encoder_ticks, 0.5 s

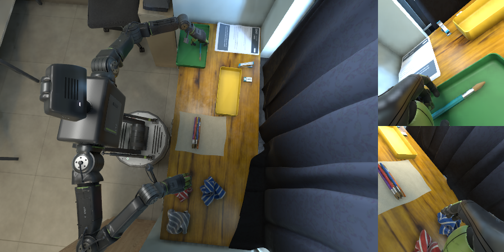R joints 92 80 -85 130 -104 64 -147, 410 -268 952, -1 0 -100, 94 34 -1, 96, tips 15 -12 123, 21 106 124, 4 106 125, -13 107 122, -28 104 102. L joints 14 64 -4 70 71 -56 -15, 474 594 784, -2 1 -100, -100 -6 1, 29, tips 16 -17 107, 16 -80 114, 6 -44 74, -10 -40 66, -22 -39 60. Torso joints 353. Base. Camera 467 -190 1922, -2 20 -98, 100 8 0
3100,2958,1086,3522,868,2779,379,96,15,-12,123,21,106,124,4,106,125,-13,107,122,-28,104,102,2212,2780,1998,2849,2859,1406,1875,29,16,-17,107,16,-80,114,6,-44,74,-10,-40,66,-22,-39,60,353,0,0,2048

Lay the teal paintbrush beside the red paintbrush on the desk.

3100,2958,1086,3522,868,2779,379,96,15,-12,123,21,106,124,4,106,125,-13,107,122,-28,104,102,2253,2762,1977,2820,2846,1401,1862,15,17,-25,106,17,-69,108,5,-44,74,-10,-40,65,-21,-39,59,353,0,0,2048
